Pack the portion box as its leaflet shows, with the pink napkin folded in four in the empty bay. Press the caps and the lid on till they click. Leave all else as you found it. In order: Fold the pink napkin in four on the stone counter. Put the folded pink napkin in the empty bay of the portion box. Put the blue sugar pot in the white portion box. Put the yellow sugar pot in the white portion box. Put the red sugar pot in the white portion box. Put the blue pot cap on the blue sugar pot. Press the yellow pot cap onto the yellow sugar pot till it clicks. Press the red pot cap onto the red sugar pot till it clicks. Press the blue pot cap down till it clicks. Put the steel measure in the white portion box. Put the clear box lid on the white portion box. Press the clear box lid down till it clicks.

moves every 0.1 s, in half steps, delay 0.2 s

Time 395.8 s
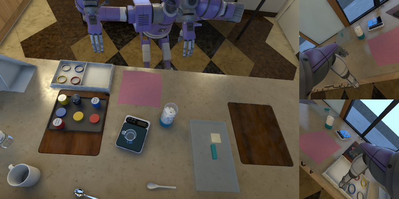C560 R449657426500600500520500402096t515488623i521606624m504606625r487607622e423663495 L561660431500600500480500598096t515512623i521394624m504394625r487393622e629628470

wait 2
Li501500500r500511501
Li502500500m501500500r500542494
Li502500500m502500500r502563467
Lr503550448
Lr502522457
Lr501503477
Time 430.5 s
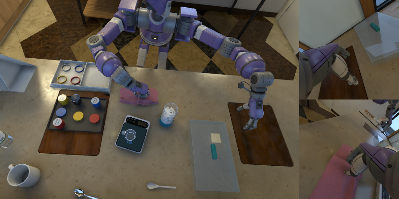C560 R506708379500600500600500503019t514527625i523560625m506560625r490541566e441672434 L638686337500600500488500599088t515505624i524402626m507402625r490460566e628656432

Rt501507499i500496500m500495500
Rt501506500i500495500m500495500
Rt500504500i500496500m500495500
Rt500504500i500496500m500495500
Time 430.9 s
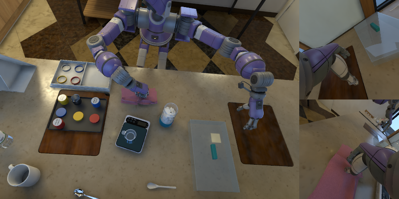C560 R506708379500600500600500503007t515533624i523556625m506555625r490541566e441672434 L638686337500600500488500599088t515505624i524402626m507402625r490460566e628656432

Rt500505500i500496500m500495500
Rt500505500i500496500m500495500
Rt500501500i500495499
Rt502516495i498492497m499493496r500500499
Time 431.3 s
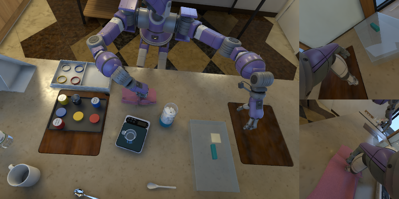C560 R506708379500600500600500503001t515535625i524551626m506550626r490541566e441672434 L638686337500600500488500599088t515505624i524402626m507402625r490460566e628656432

Rt503530488i496486494m499487492r500500497
Rt505539481i494483492m498482489
Rr500500497
Rm499482489r500500497
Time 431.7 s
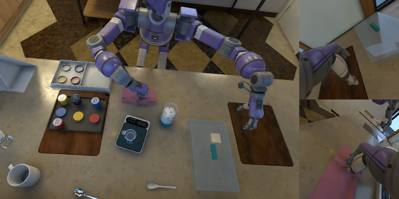C560 R506708379500600500600500503000t515536625i525548625m505549626r490541564e441672434 L638686337500600500488500599088t515505624i524402626m507402625r490460566e628656432

Rt505538481i493484492
Rr500500497
hold
R500502500r500501497
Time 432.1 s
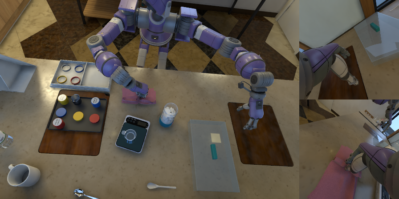C560 R506708379500600499600500503000t515537625i525548625m506549626r490541561e441672434 L638686337500600500488500599088t515505624i524402626m507402625r490460566e628656432

R500486500r500501497
R500474500
R500468500t505537481r500501498
R500478500
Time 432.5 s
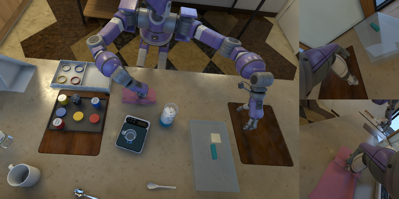C560 R506706378500600500600500503000t514537625i525548625m506549626r490542557e441671434 L638686337500600500488500599088t515505624i524402626m507402625r490460566e628656432

Rr500501499
R500498500
hold
hold
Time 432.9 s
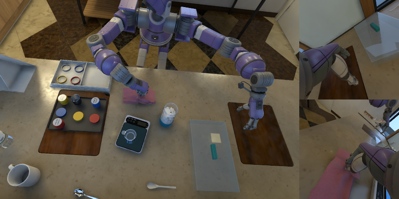C560 R506702379500600500600500503000t514537625i525548625m506549626r490543555e441669434 L638686337500600500488500599088t515505624i524402626m507402625r490460566e628656432

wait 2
R496472500
R492442500e502464498
R488414500e506448496
R484404500e510446496
R480398502e508446502
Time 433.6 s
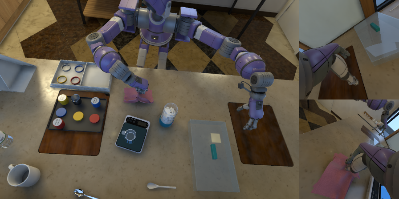C560 R504692379500600500600500503000t514537625i525548625m506549626r490543555e442663434 L638686337500600500488500599088t515505624i524402626m507402625r490460566e628656432

R474402508
R458422526
R438448546500502500500
R424474562500504500500 L498500500
